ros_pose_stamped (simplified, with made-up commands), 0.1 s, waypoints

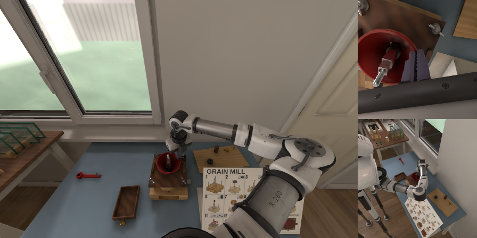R 638 89 202, -1 2 -100, 65 -76 -2, 2. Base. Camera 255 16 724, 79 15 -60, 18 -98 0
pose: {position: {x: 0.6379, y: 0.0895, z: 0.2018}, orientation: {x: -0.938, y: -0.346, z: 0.000, w: 0.009}}
gripper: {position: 0.0019}
base: {forward: 0.0000, left: 0.0000, turn_left: 0.000}

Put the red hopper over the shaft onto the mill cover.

pose: {position: {x: 0.6386, y: 0.0898, z: 0.2005}, orientation: {x: -0.939, y: -0.344, z: -0.002, w: 0.004}}
gripper: {position: 0.0139}
base: {forward: 0.0001, left: 0.0000, turn_left: 0.000}
